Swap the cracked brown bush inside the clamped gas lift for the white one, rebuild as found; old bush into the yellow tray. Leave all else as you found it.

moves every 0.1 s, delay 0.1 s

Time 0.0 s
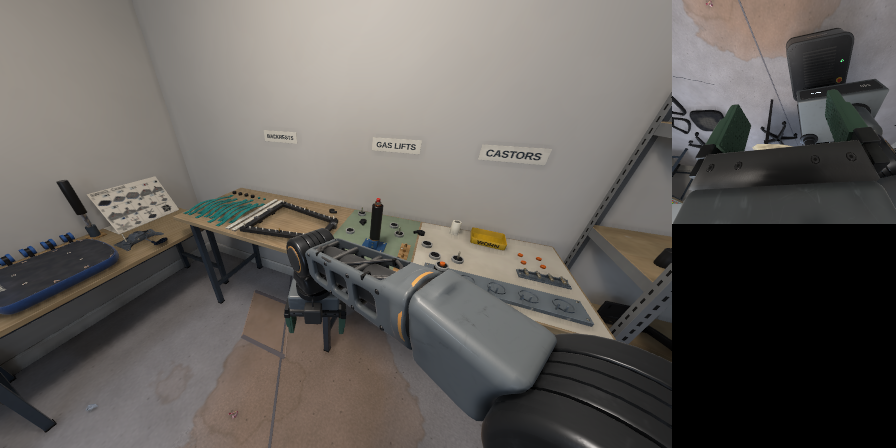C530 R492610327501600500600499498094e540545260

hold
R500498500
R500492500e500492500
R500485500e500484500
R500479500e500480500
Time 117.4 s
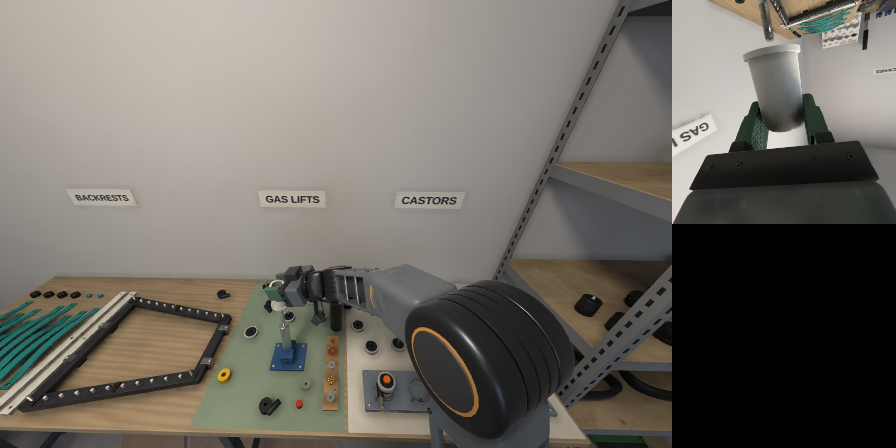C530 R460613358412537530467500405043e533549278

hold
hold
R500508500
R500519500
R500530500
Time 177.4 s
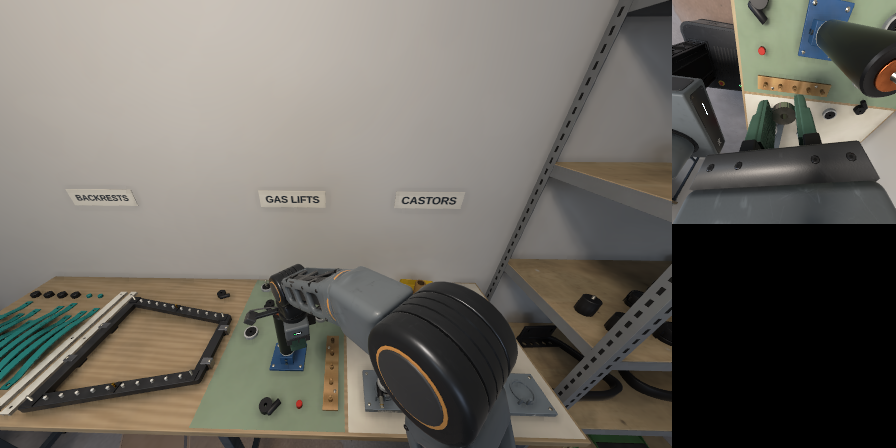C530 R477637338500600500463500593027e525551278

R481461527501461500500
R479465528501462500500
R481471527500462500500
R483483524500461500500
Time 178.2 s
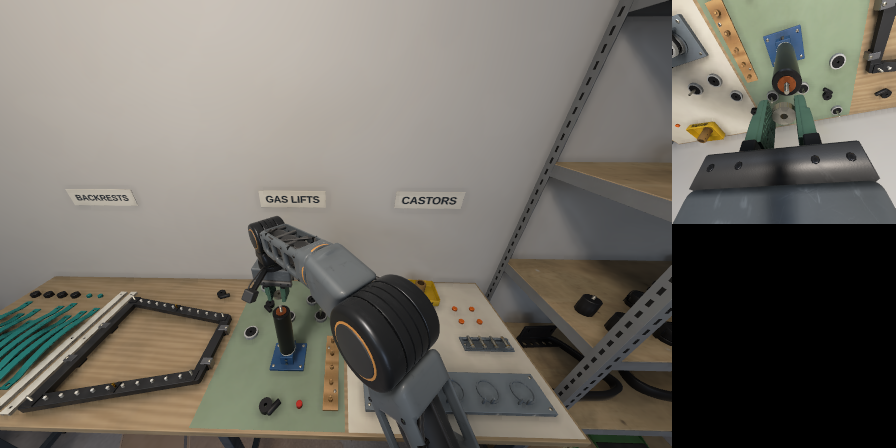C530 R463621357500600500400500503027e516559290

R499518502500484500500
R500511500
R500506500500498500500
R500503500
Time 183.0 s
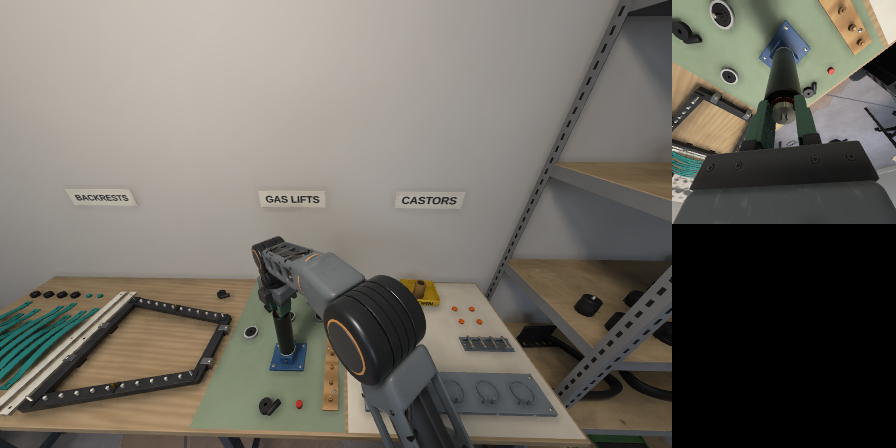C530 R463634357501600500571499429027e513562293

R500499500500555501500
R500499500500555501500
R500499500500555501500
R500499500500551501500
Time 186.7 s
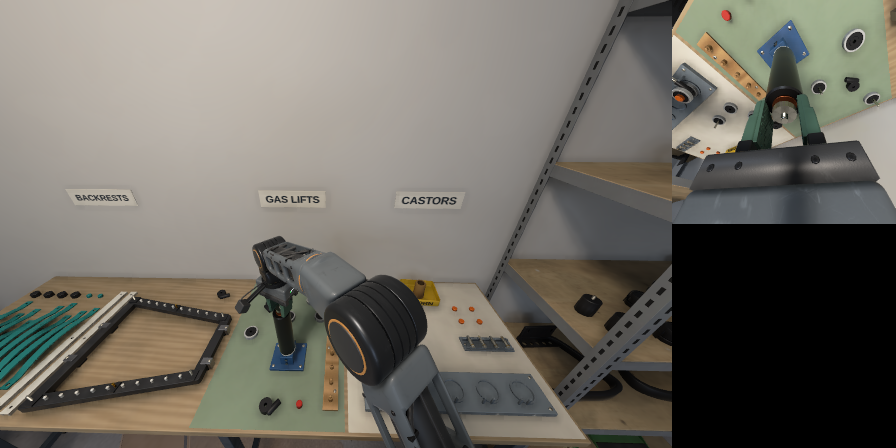C530 R463634357500600500406500535033e514562293

R500500500501450500467
R500500500501471500500
R500500500500497500500
R500500500500525500500
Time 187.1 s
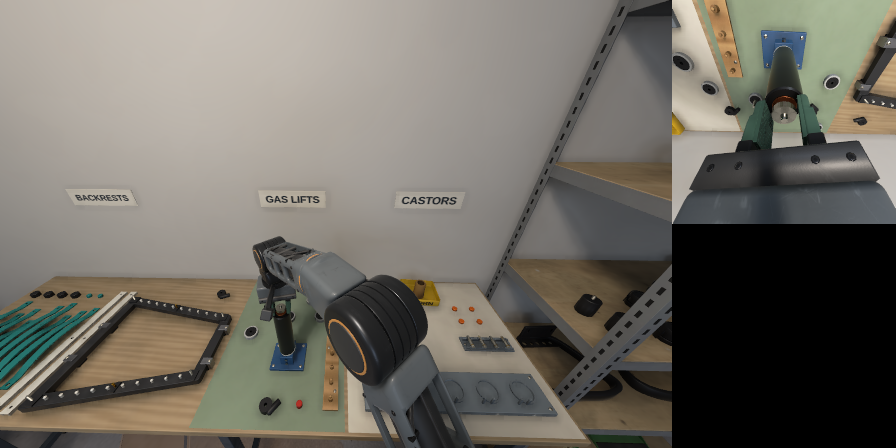C530 R463634357500600500402500480033e514562293

R500500500500546500500
R500500500499554500500
R500500500499555500500
R500500500500555500500
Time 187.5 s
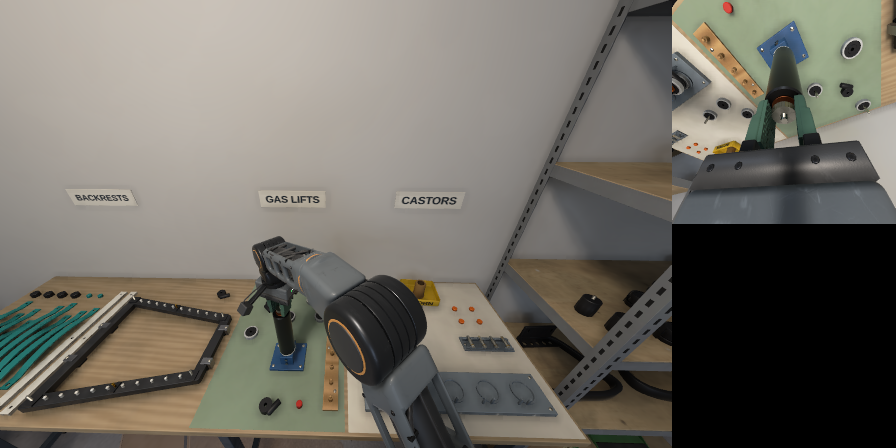C530 R463634357500600500411500546027e513562293

R500500500500555500500
R500500500500555501500
R500500500500555501500
R500500500499554501500
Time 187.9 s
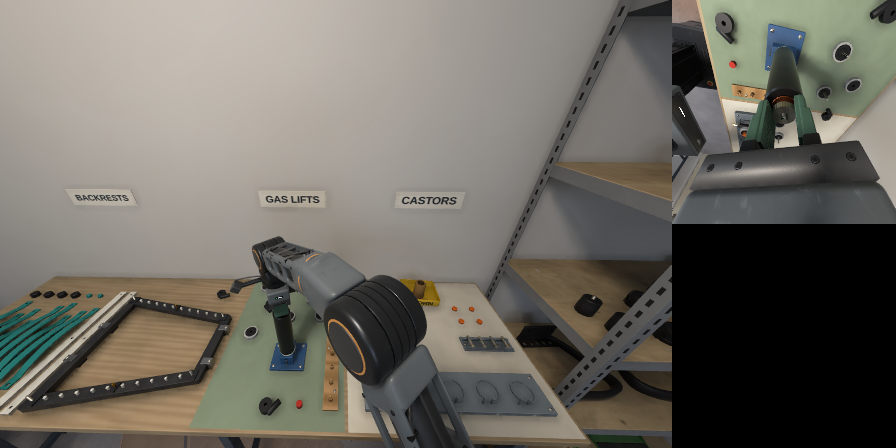C530 R463634357500600500475500597027e513562293

R500500500500554501500
R500500500500555500500
R500500500499555500500
R500500499499555501500
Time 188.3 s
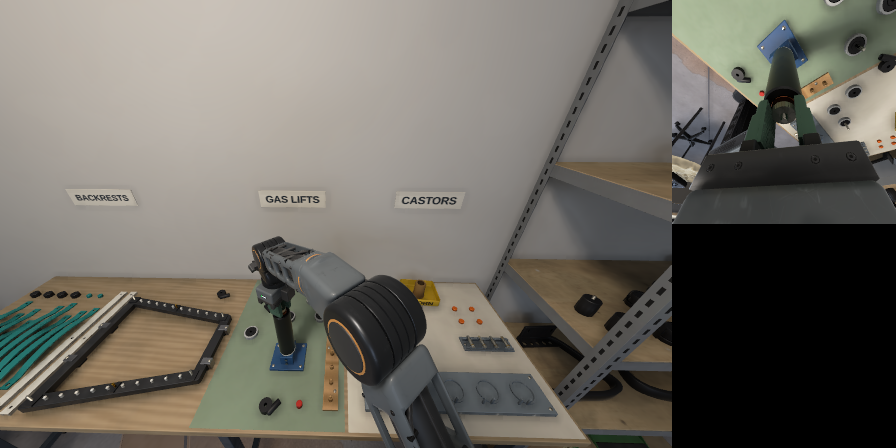C530 R463634358500600500555499584027e513562293

R500500499500555501500
R500500499499555501500
R500500499499555501500
R500500499499554501500
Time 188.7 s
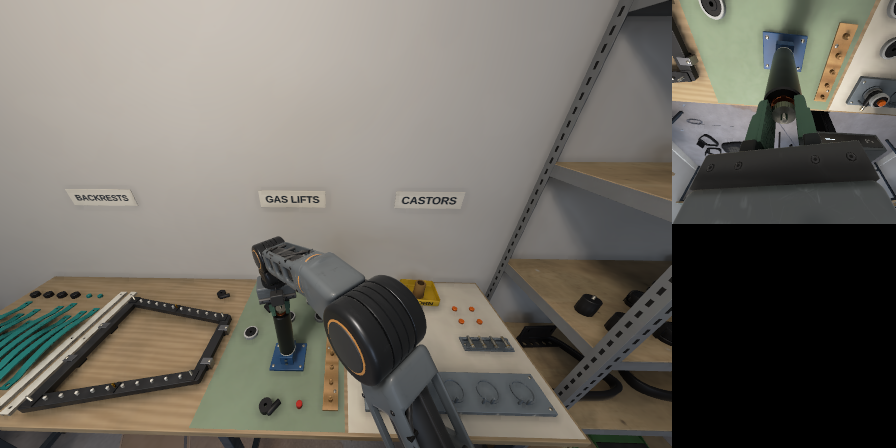C530 R463634357501600500599499515027e513562293

R500500499500555501500
R500500499500555501500
R500500499500555501500
R500500499500555501500
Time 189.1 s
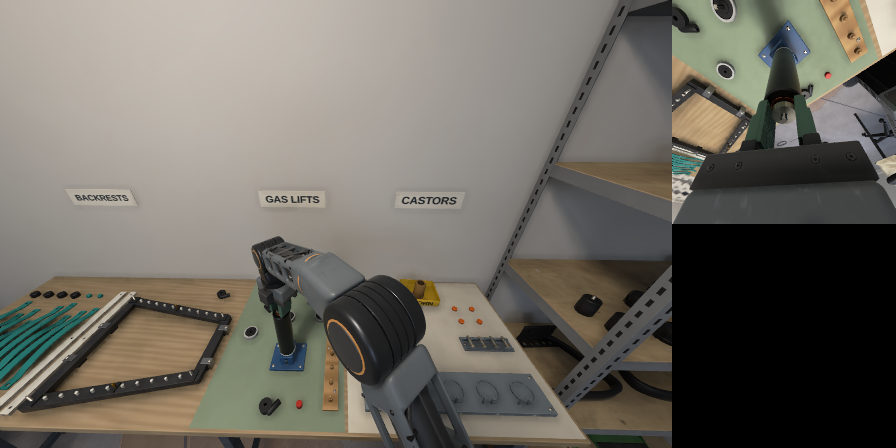C530 R463634357501600500578499437027e513562293

R500500500500555501500
R500500500500555501500
R500500500500555501500
R500500500500555501500
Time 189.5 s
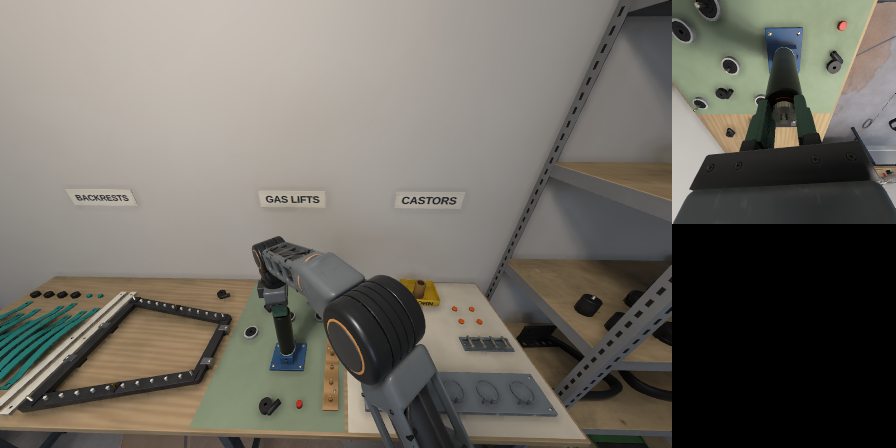C530 R463634358501600500505500400027e513562293

R500500500500551501500
R500500500500531501500
R500500500500511500500
hold
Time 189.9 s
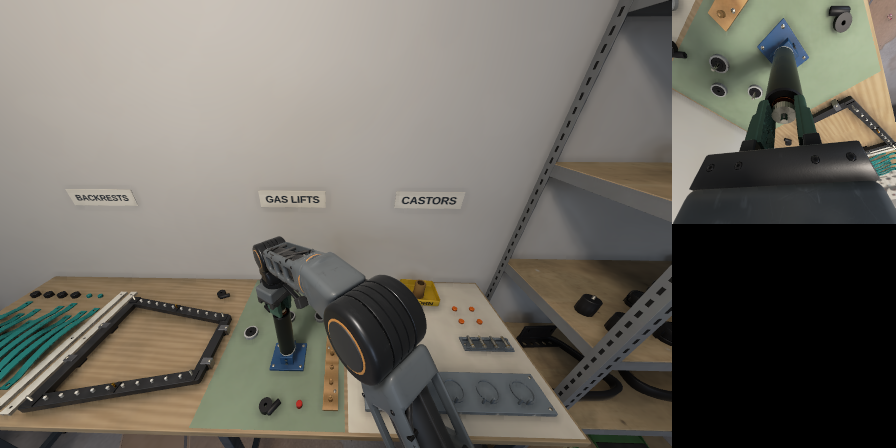C530 R463634358500600500448500414027e513562293

hold
R500500500500497500510
R500500500500490500506
R500500500500472500500
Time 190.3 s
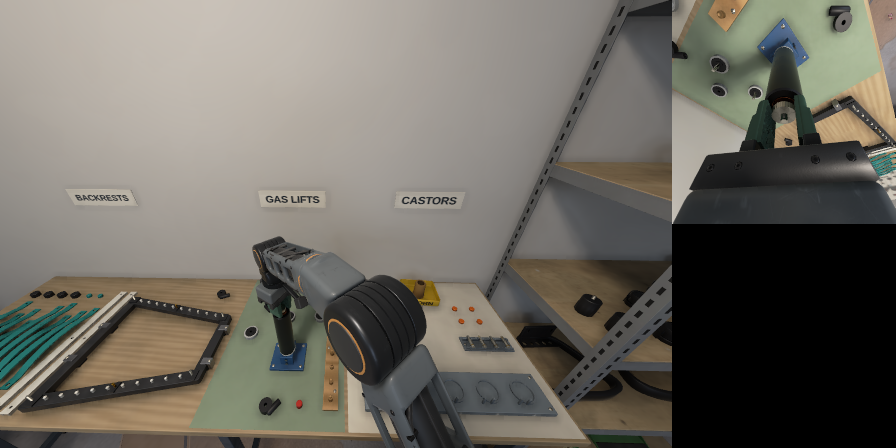C530 R463634358500600500451500413027e513562293

R500500500501455500500
R500500500501447500500
R500500500500445500500
R500500500500445499500
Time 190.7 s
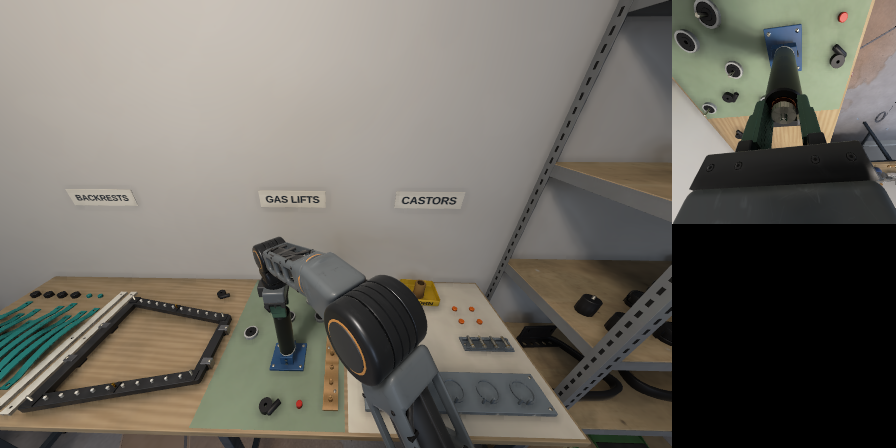C530 R463634357500600500516500401033e513562293

R500500500500445499500
R500499500500445500500
R500500500500445500500
R500500500500445500500
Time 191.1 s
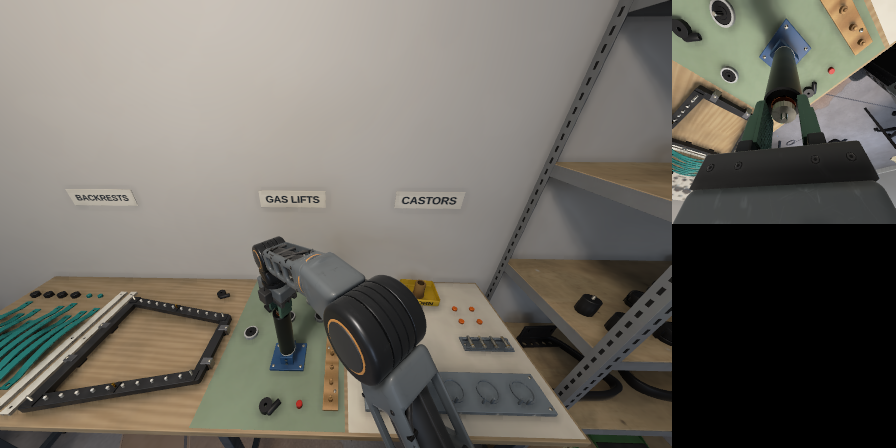C530 R463634358500600500584500446033e513562293

R500500500500446500500
R501500500500446500500
R501500500501445500500
R500500500501445500500
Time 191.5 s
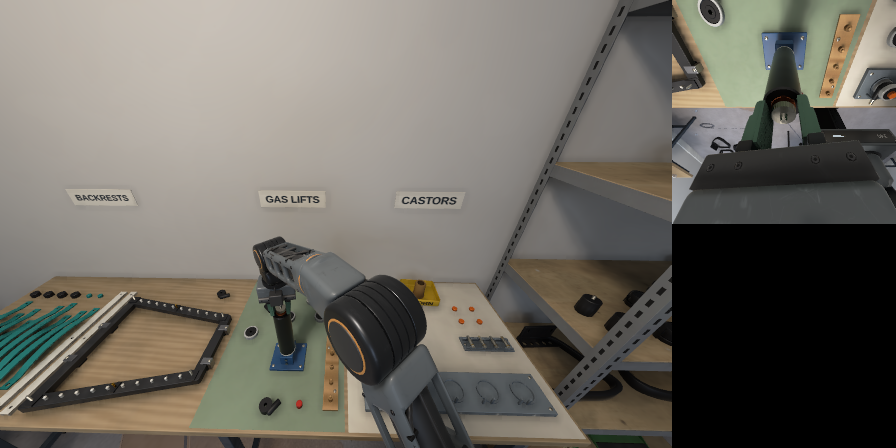C530 R463634357500600500596500526033e513562293

R500499500500445499500
R500500500500445499500
R500500500500445500500
R500500500500445500500
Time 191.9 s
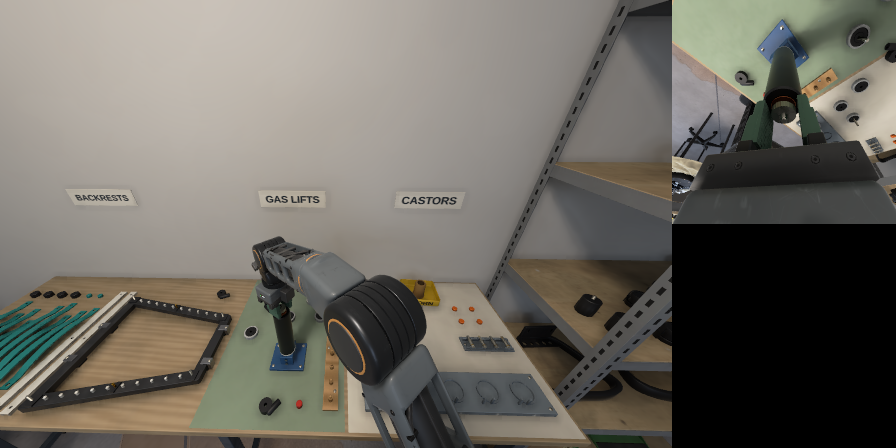C530 R463634357500600500545500589033e513562293

R500500500501445500500
R500500500501446500500
R500499500500446500500
R500500500500445499500
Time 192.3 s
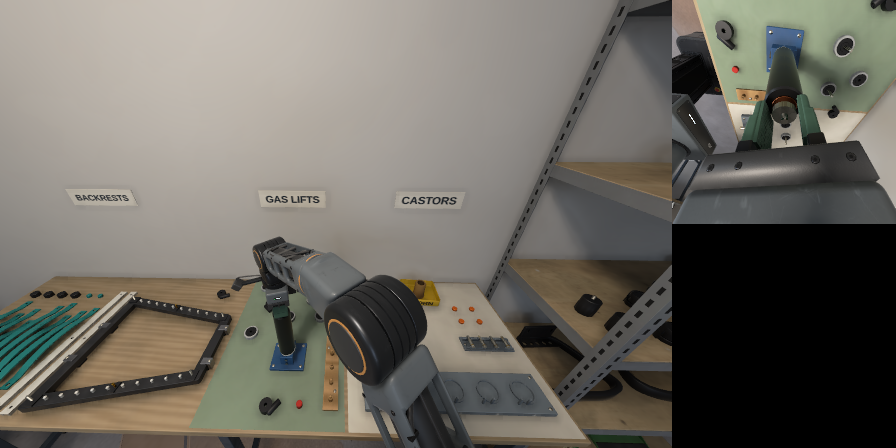C530 R463634357500600500464500593033e513562293

R500500500501445499500
R500500499501445500500
R500500500500445500500
R500500500500445500500
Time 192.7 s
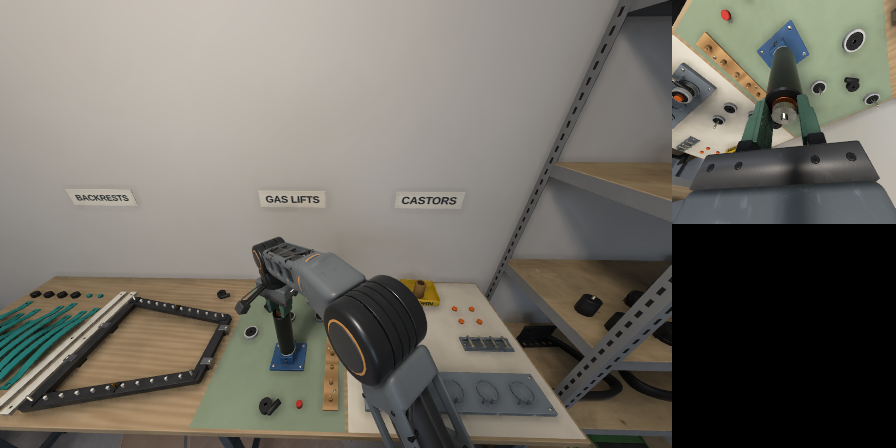C530 R463634357500600500406500535033e513562293

R500500500500449500467
R501499500500472500500
R501500500500498500500
R500500500500525500500
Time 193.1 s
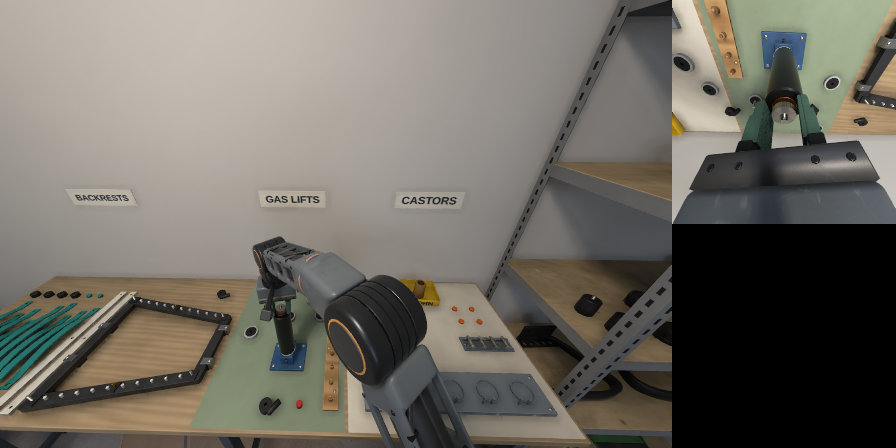C530 R463634357500600500402500480033e513562293

R500500500500545500500
R500500500500554500500
R500500500500555500500
R500500500500555500500
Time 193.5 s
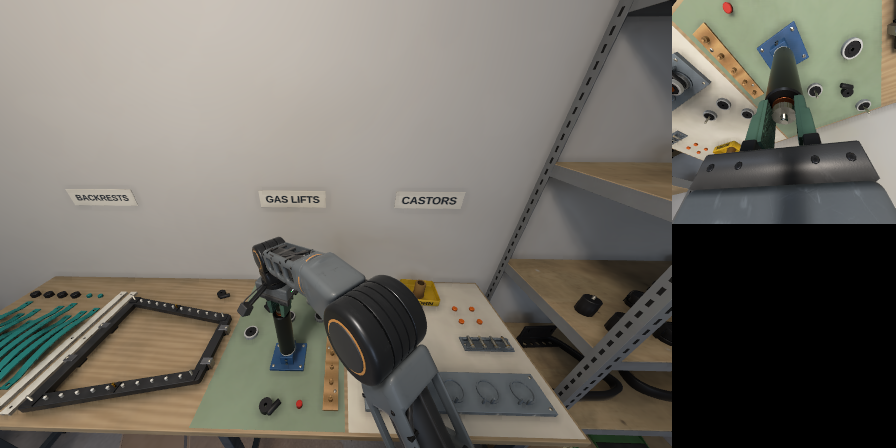C530 R463634357500600500411500545026e513562293

R501500500500555501500
R501500500500555501500
R501500500499555500500
R501500500499555500500
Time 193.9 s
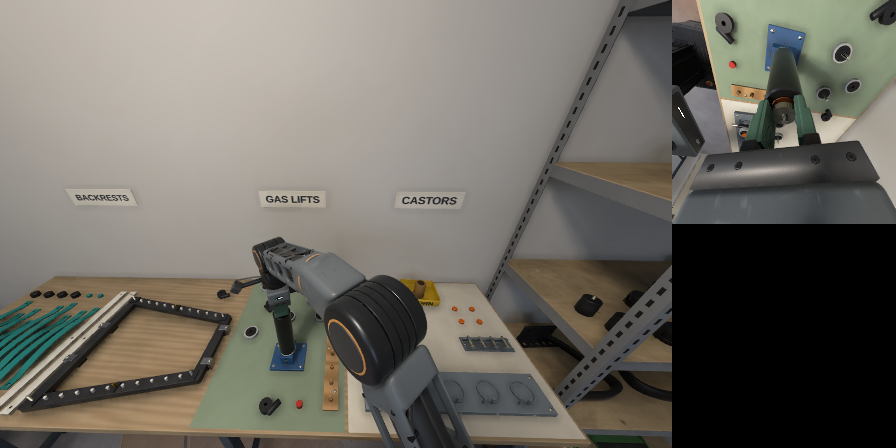C530 R463634357500600500474500597026e514562293

R501500500500555501500
R501500500500555501500
R501500499499555500500
R501500499499555500500
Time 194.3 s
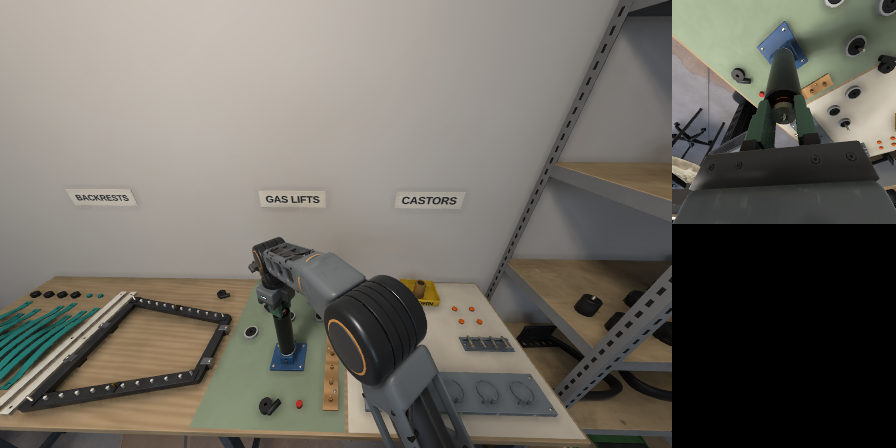C530 R463634358500600501554499584026e514562293

R501500499499555501500
R501500499499555501500
R500500499499555501500
R500500499499555501500
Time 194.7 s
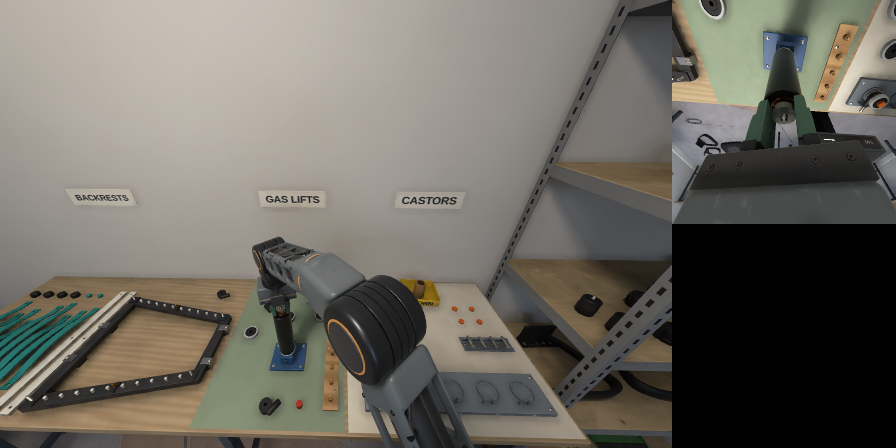C530 R463634358500600501599500516026e513562293

R500500499500555501500
R500500499500555501500
R500500499500555501500
R500500499500555501500
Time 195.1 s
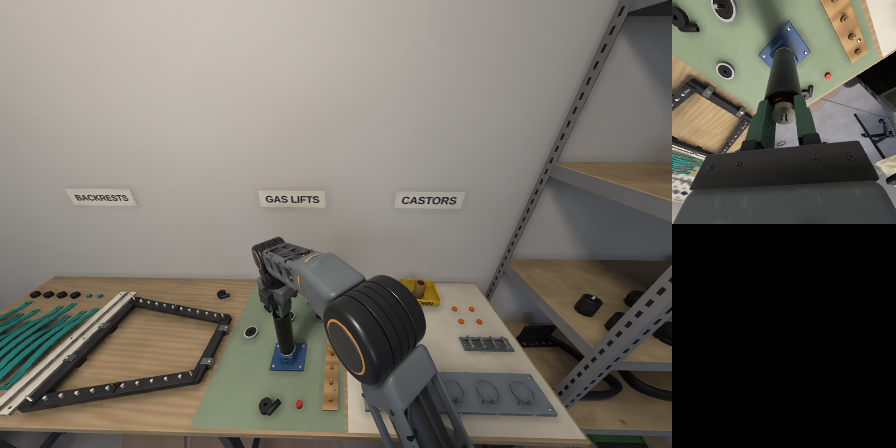C530 R463635358501600500578500437026e513562293

R500500499500555501500
R500500499500555501500
R500500500500555501500
R500500500500555501500
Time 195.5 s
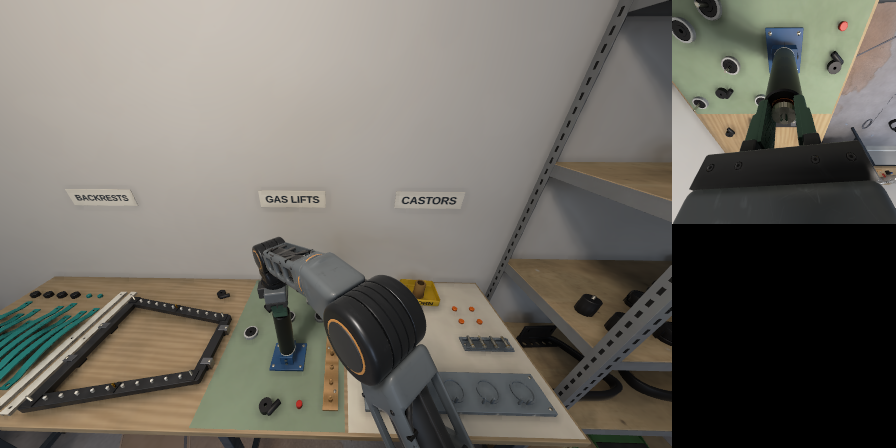C530 R463635357500600500505500400026e513562293

R499500500500551501500
R499500500500532501500
R499500500500511500500
hold
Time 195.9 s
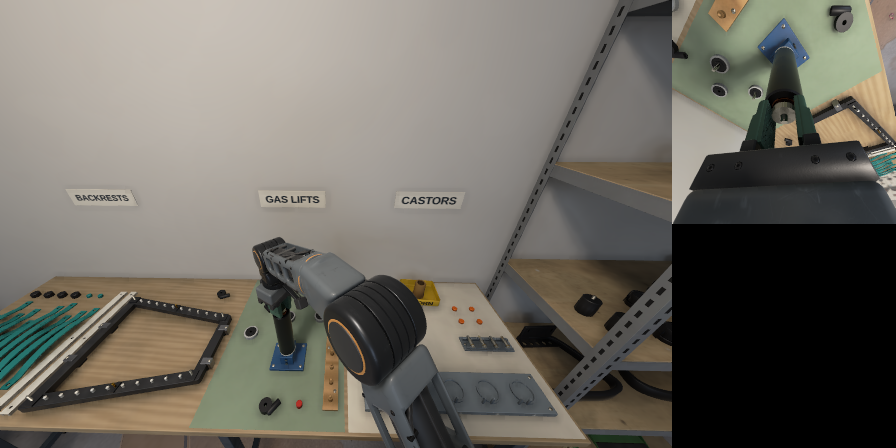C530 R463635357500600500448500415026e513562293

hold
R500500500500497500510
R500500500500490500507
R500500500500472500500
